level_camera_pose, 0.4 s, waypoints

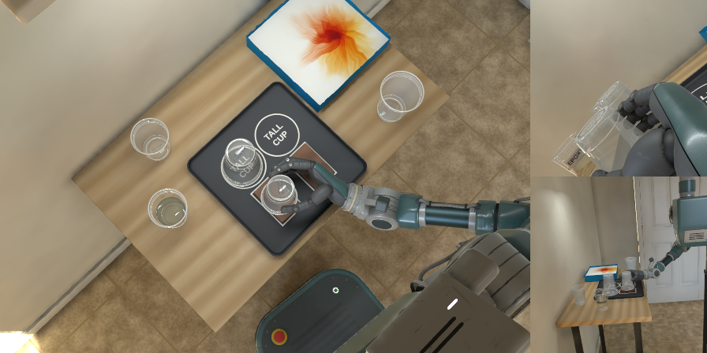R 42 1139 236, -95 1 -32, -32 -18 93, 59, tips 18 9 125, 21 83 126, 4 82 125, -13 81 122, -27 80 109. Base. Camera 1224, 1 97 23, 100 -1 0
R511785309405501468468482593059t500500500i500500500m500500500r500500500l500500500 B500500500

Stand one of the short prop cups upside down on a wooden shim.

R512783309405501468468482593074t499491500i500510500m500510500r500512500l500511499
